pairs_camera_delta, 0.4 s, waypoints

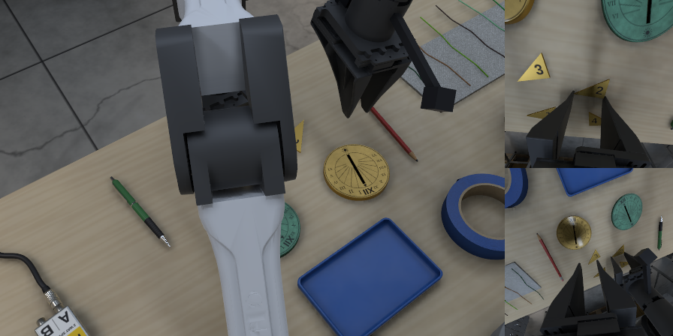R 128 -75 643, -23 55 80, -86 27 -43, 26. L -22 -35 759, 3 56 83, -87 42 -26, 49. Camera 617, -3 -57 -82

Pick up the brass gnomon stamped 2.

R: position x=+0 y=+0 z=+0 rotation rx=+0.1 ry=+0.2 rz=-0.4 | L: position x=+7 y=-3 z=-9 rotation rx=-0.8 ry=+1.4 rz=-2.6 grip=-5
